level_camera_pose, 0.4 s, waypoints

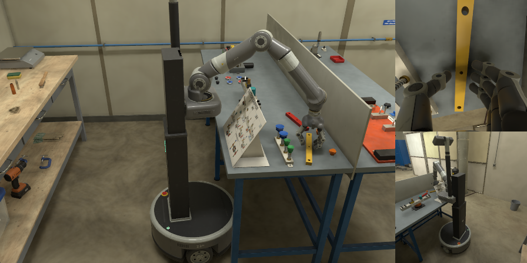R 601 1030 1591, 2 100 0, 96 -2 -26, 43, tips 0 -34 176, 30 32 178, 0 32 178, -30 32 178. Base. Camera 1078, -1 51 86, 100 1 0
R650758648502600500596498474043t500500500i500500500m500500500r500500500 B500500500

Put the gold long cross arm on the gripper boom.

R650763648505600499596495474019t500512500i500489500m500487500r500489500
